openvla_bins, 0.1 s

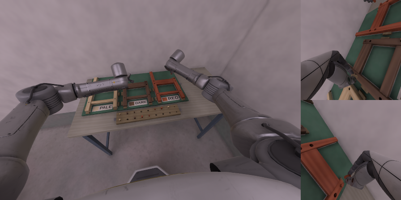R 191 -255 907, 30 52 80, -35 -72 60, 1, tips 16 38 134, 17 61 136, 7 49 68, -11 47 60. L -198 -126 792, -31 55 77, -24 74 -63, 0, tips 17 -39 134, 17 -62 135, 7 -49 68, -11 -47 60. Base. Camera 638, 0 -64 -77

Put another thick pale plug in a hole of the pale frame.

128 128 128 128 128 128 0 128 127 128 128 128 128 128 128 128 128 128 128 112 120 133 127 126 126 0 128 128 128 128 128 128 128 128 128 128 128 128 128 128 128
